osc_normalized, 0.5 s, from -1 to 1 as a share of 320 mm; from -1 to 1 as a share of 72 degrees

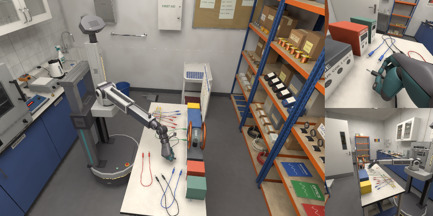R 682 -555 18, 47 -4 -88, -13 -99 -3, 0, tips 18 37 104, 20 57 102, 7 33 70, -8 28 65, -17 31 56. Base. Camera 644 -1469 1152, -4 81 -59, 100 6 1

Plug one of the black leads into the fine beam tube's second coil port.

[0.070, -0.031, 0.020, -0.028, 0.003, 0.058, 1.00, 0.002, -0.008, 0.007, -0.003, 0.011, 0.009, 0.000, 0.000, 0.004, 0.000, 0.000, 0.000, 0.000, 0.000, 0.000, 0.000, 0.000, 0.000]
